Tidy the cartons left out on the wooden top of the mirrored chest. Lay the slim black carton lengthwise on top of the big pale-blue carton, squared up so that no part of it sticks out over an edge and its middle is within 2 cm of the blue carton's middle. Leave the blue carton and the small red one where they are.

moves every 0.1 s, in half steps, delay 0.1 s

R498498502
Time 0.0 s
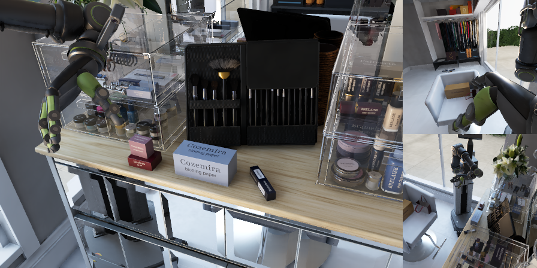C534 R450569361546567442424496435084t516498613i525600610m507602614r489602610l471598591e389522364

Ri499500500m500499500
Ri497500500m499483499r499492502l500498501
Ri495500500m499459487r498467499l501481506
Ri494500499m500452466r499447479l502457498
Ri495500499m500468462r500455457l503450477
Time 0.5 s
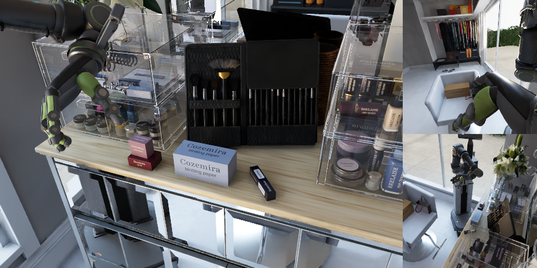C534 R450569361546567442424496435072t516498613i521600610m506572609r487580612l471586595e389522364

Rm501487470r501478456l503467463
Rm501497489l501488469
Rm500499495
Rm500500497r500501497
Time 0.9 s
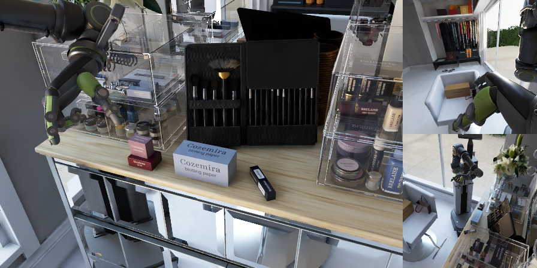C534 R450569361546567442424496435061t516498613i517600609m506550574r488546566l474544561e389522364

R502504502498496500500t500506500i499495502
R510512502498490502500t500512500i499490503r500500499
R518522505496480504500t500511500
R526530505494474506500t500511500i500491502
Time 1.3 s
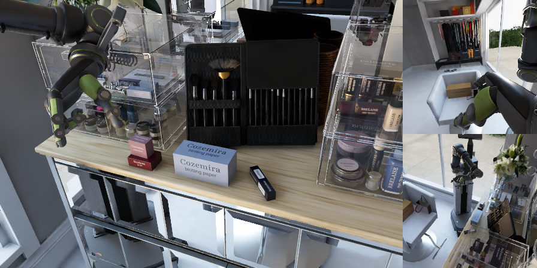C534 R452570361548567443427494432050t516506614i517594611m506550571r488546564l474544559e389522364

R532538505492466506500t500505500i500494501
R538542506490462508500t501509499i501493501m500500499r500500499l500500499
R540544506490460508500t500499500i500501500m500500501r501500500
R542546506490458510500t500502500i499500500m500500501r500500501
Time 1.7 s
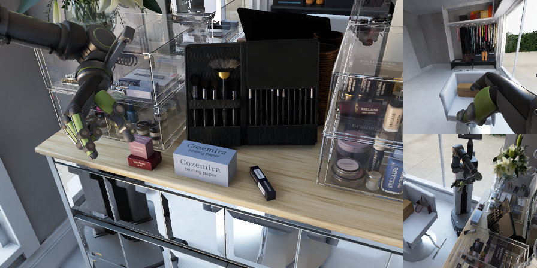C534 R459578362557566451444487418037t517515613i517586612m506550570r488546563l474544558e391523364

R540544506490458510500i499498500r500500501
R540544506490458510500
R540542506490458508500t500505500i501495501m500500499r500500499
R540542506492458510500t501520496i502483500m500500498r500500498l500501499
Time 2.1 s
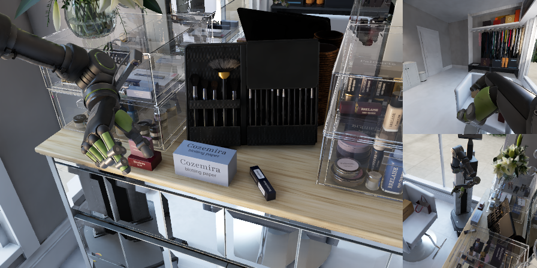C534 R467587363564567463470478407036t517515613i516584612m506550571r488546564l474544558e394524364

R540540508490460510500t500501500i500501500m500500499r500500499l501500500
R540538508490460510500t499495500i499504499r500500501l500500501
R540536508490460510500t499490501m500500501r500500501l500500501
R540536506490460510500
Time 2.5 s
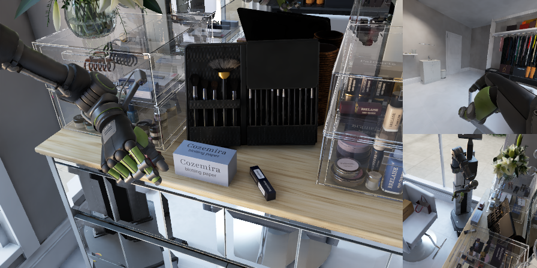C534 R476595365568570477498470405031t516519613i517582613m506550570r488546563l474544558e397525363

R540534506490460510500i500501500
R540532506490458510500
R538530508487460511500
R538528510487460511500
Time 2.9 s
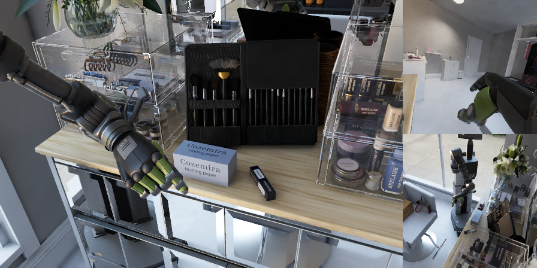C534 R484603366567573490526464410035t516516613i517584612m506550571r488546564l474544558e400527361

R540524510487460511500
R542524510488460509500
R540520510488460509500
R542518510486460509500
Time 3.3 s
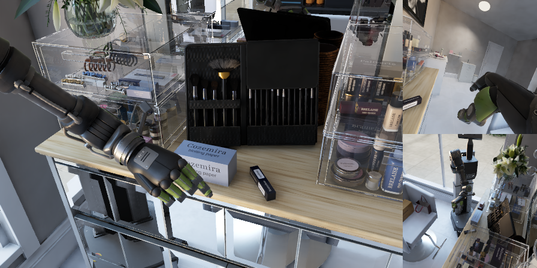C534 R492608368562578501551460424035t516516613i517584612m506550571r488546564l474544558e402528360

R541514512485460511500
R541514514485462511500
R541510516485462511500
R543508516483462511500
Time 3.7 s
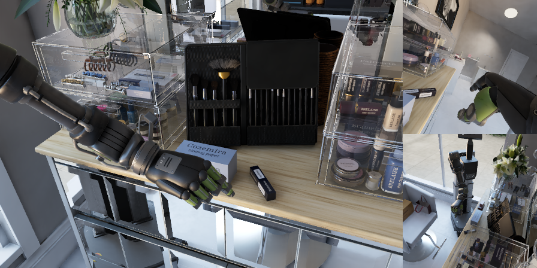C534 R500612371554584509572459444035t516516613i517584612m506550571r488546564l474544558e405531357

R543504518481464511500
R543502522481464511500
R543500526479464513500
R543500526477466513500
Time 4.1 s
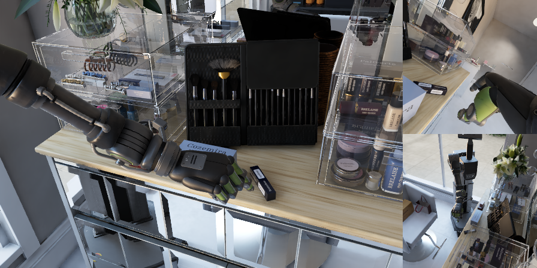C534 R508614374544589511587461469035t516516613i517584612m506550571r488546564l474544558e409533357

R543496528475468513500
R541496532475468513500
R538496538473470515500
R536496542471474515500
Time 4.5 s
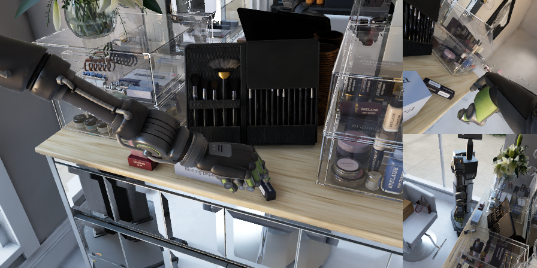C534 R517614379533594504594467495035t516516613i517584612m506550571r488546564l474544558e412538366

R534494548467476515500
R532492554465480514500
R526494553465484516500
R520496553465488516500
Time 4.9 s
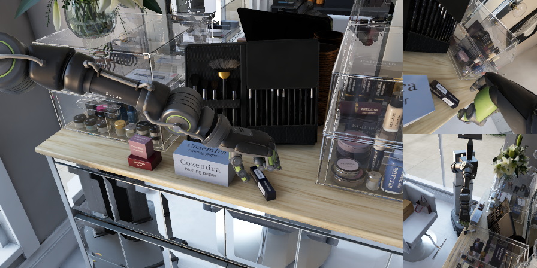C534 R523614387523596488596479516035t516516613i517584612m506550571r488546564l474544558e414550385

R512496545465490514500
R506498538469494511500
R503498530476496509500
R499498520482498505500
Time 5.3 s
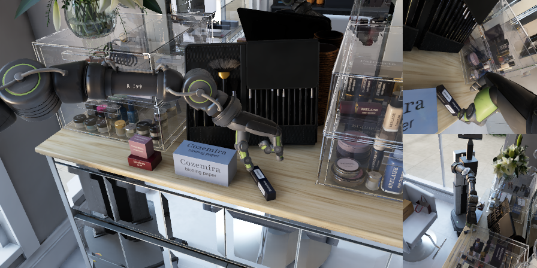C534 R526614395515594468597493525035t516516613i517584612m506550571r488546564l474544558e418564389

R498498510488498503500
hold
hold
hold
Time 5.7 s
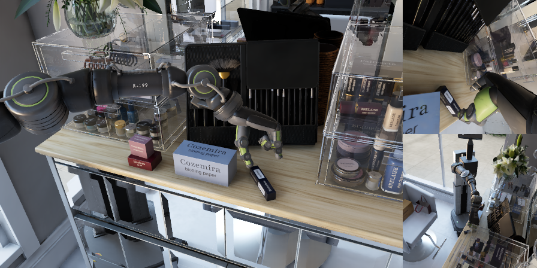C534 R526614397513591462596497526035t516516613i517584612m506550571r488546564l474544558e420570386

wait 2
R496496502
hold
R494494504
R496496502
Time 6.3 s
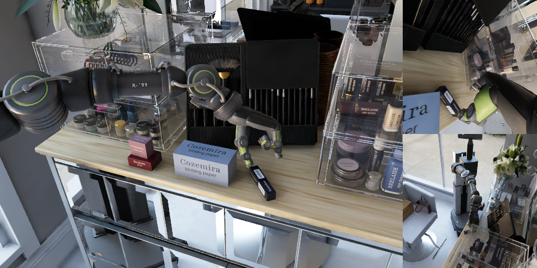C534 R526613397513591462596497526035t516516613i517584612m506550571r488546564l474544558e420569387

hold
hold
R498500498t501501500i500503500
R498508496t501505500i500498500
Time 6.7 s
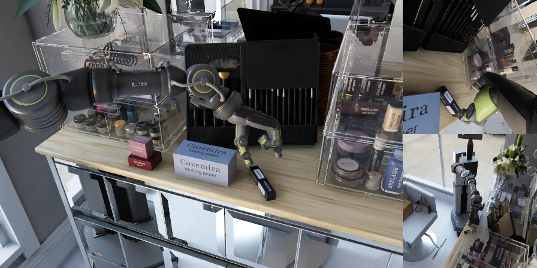C534 R526613397513591462596497526035t516516613i517584612m506550571r488546564l474544558e420569387

R498520492498500500500t500505500i500492501
R498532490
R498540490498500502500t500504500
R498540492498500502500
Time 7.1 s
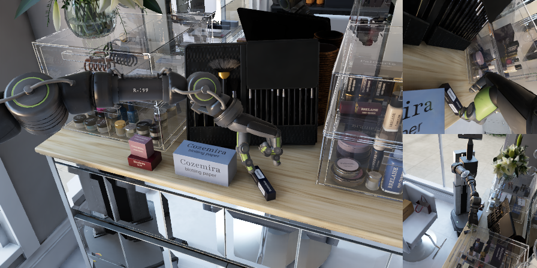C534 R526618396513591461596498526027t516521613i517578613m506550571r488546564l474544558e420570387

R498538492t501507499i501494500m500500499r500500499l500500499
R498534496498500500500t500500501i500499500m500501500r500500501l501500500
R498528498t500503500i500496500m500500499r500500499l500500499
R498520500t499498500i499503500m500500501r500500501l500500501
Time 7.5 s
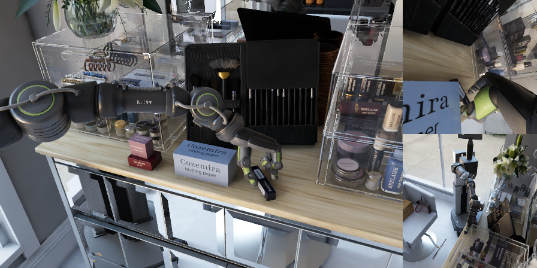C534 R526626394512591460596499526022t517524613i518575613m506550570r488546564l474544558e421574386

R498514500i500502500
hold
hold
R496498502
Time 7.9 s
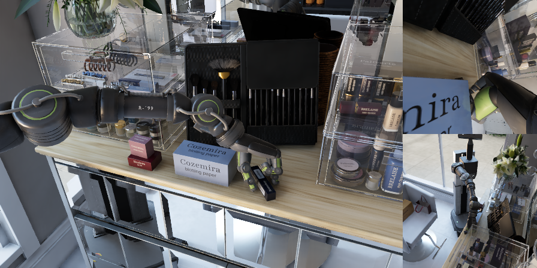C534 R526628394512591460596499526024t516523613i517576613m506550571r488546564l474544559e421576386

Rl500500499
Rr500500499
hold
Rt500505500i500495500
Rt500511500i501490499
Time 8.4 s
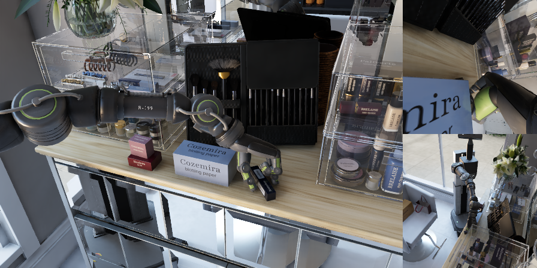C534 R526628394512591460596499526024t516523613i518576613m506550571r488546563l474544558e421576386

Ri501489499
Rt501500500i500499500
Rt501504499i501497500m500500498r500500499l500500499
Rt501508498i501492499m500499497r500500498l500500498
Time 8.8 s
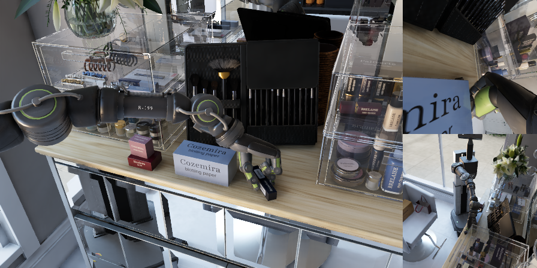C534 R526628394512591460596499526012t516531613i518569613m506550571r488546563l474544558e421576386

Rt501511497i502489498r500500498
Rt501511497i501490498m500500497r500500498l501500498
Rt501511497i501490498m500500497r500500498l501500498
Rr500500498
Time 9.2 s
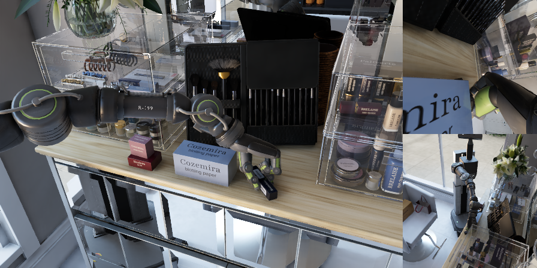C534 R526628394512591460596499526008t516534613i519565613m506550567r488546561l475544555e421576386

Rm500500497r500500498l500500498
R498496500r500500498l500500498
R498486500
R496474500t502510497i501493498m500500498r500500498l500500498
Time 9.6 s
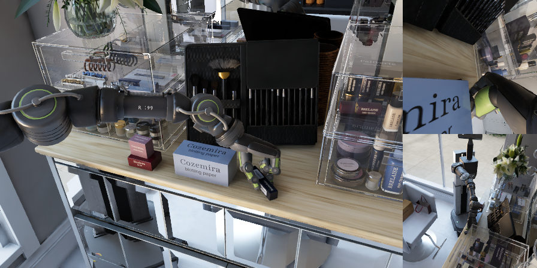C534 R526628394512591460596499526008t516533613i519564612m506550564r488546558l475544553e421576386

R494460502i501494499m500500498r500500498
R492452504500498500500t503509498i501495499m500500498
R490448504500490500500t502507498i500497499m500501499r500501499l500501500
R488448503500480500500t502506499i500498500
